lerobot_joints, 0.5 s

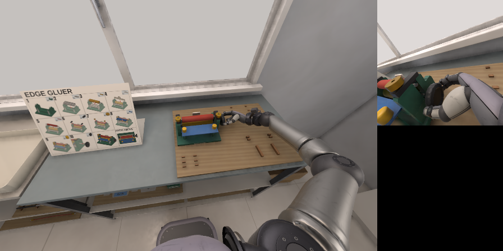R joints 78 68 84 70 -13 -50 -10, 559 -260 846, -8 93 -36, 99 2 -17, 48, tips 14 9 105, 20 70 105, 5 70 105, -8 36 47. Torso joints 661. Base. Head -8 49. Camera 129 -13 1331, 65 -10 -75, -15 -99 0
{"j1.pos": 78.1, "j2.pos": 68.4, "j3.pos": 83.7, "j4.pos": 70.0, "j5.pos": -13.2, "j6.pos": -50.2, "j7.pos": -10.0, "grip.pos": 59, "thumb_x.pos": 14.2, "thumb_y.pos": 9.2, "thumb_z.pos": 104.7, "index_x.pos": 20.4, "index_y.pos": 69.7, "index_z.pos": 105.5, "middle_x.pos": 5.1, "middle_y.pos": 69.6, "middle_z.pos": 105.1, "ring_x.pos": -8.5, "ring_y.pos": 35.7, "ring_z.pos": 47.1, "t1.pos": 661.0, "forward.pos": 0.0, "left.pos": 0.0, "turn_left.pos": 0.0, "pan.pos": -8.5, "tilt.pos": 48.6}

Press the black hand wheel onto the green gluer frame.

{"j1.pos": 78.1, "j2.pos": 68.7, "j3.pos": 83.8, "j4.pos": 69.8, "j5.pos": -13.1, "j6.pos": -50.4, "j7.pos": -10.0, "grip.pos": 65, "thumb_x.pos": 14.2, "thumb_y.pos": 6.3, "thumb_z.pos": 104.7, "index_x.pos": 20.2, "index_y.pos": 72.9, "index_z.pos": 105.7, "middle_x.pos": 4.9, "middle_y.pos": 72.5, "middle_z.pos": 105.6, "ring_x.pos": -8.5, "ring_y.pos": 35.8, "ring_z.pos": 47.0, "t1.pos": 661.2, "forward.pos": 0.0, "left.pos": 0.0, "turn_left.pos": 0.0, "pan.pos": -8.5, "tilt.pos": 48.6}
